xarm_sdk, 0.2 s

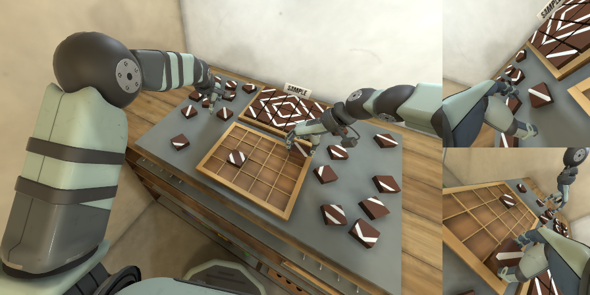R 509 -168 74, -14 -7 -99, 35 93 -12, 45, tips 13 8 105, 20 66 105, 6 65 105, -8 36 46. L 667 130 83, 0 0 -100, -99 11 0, 66, tips 12 0 104, 20 -78 105, 5 -78 105, -9 -33 56. Base. Camera 129 12 522, 61 11 -79, 17 -99 0
right.set_servo_cartesian([508.8, -167.5, 73.7, -173.2, -6.3, 158.4])
right.set_gripper_position(475)
right.move_thumb(13.0, 7.8, 104.5)
right.move_index(19.6, 65.5, 105.3)
right.move_middle(5.6, 65.4, 105.0)
right.move_ring(-8.5, 35.7, 46.5)
left.set_servo_cartesian([666.6, 129.6, 83.0, 179.8, -0.1, -96.3])
left.set_gripper_position(692)
left.move_thumb(12.5, 0.0, 104.2)
left.move_index(19.7, -78.2, 105.4)
left.move_middle(4.9, -78.3, 104.9)
left.move_ring(-8.7, -33.4, 55.6)
base.move(0.0, 0.0, 0.0)

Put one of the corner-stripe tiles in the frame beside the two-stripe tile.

right.set_servo_cartesian([508.8, -167.7, 73.7, -173.3, -6.3, 158.3])
right.set_gripper_position(321)
right.move_thumb(13.8, 24.5, 102.6)
right.move_index(18.8, 57.0, 104.3)
right.move_middle(5.4, 56.8, 103.0)
right.move_ring(-8.4, 35.8, 46.4)
left.set_servo_cartesian([716.4, 156.6, 80.1, 180.2, 0.0, -91.8])
left.set_gripper_position(689)
left.move_thumb(12.5, -0.8, 104.3)
left.move_index(19.6, -77.7, 105.3)
left.move_middle(4.9, -78.5, 104.9)
left.move_ring(-8.7, -33.4, 54.9)
base.move(0.1, 0.1, 0.0)
